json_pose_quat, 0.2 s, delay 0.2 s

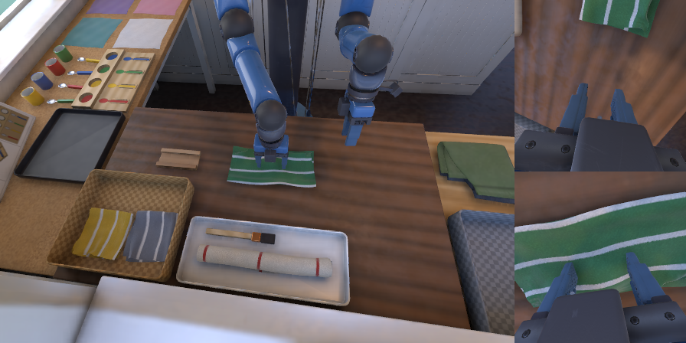R 572 -9 845, 0 -1 -100, 0 -100 1, 69. L 537 207 957, 25 0 -97, -96 -9 -25, 34. Base. Camera 987 36 1540, -48 -11 -87, -11 99 -6
{"right": {"position": [0.572, -0.009, 0.845], "rotation": [0.003, 1.000, 0.001, 0.001], "gripper": 0.069}, "left": {"position": [0.537, 0.207, 0.957], "rotation": [0.088, -0.734, 0.667, -0.093], "gripper": 0.034}, "base": [0.000, 0.000, 0.000]}

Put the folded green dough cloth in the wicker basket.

{"right": {"position": [0.573, -0.009, 0.836], "rotation": [0.002, 1.000, 0.002, 0.001]}}
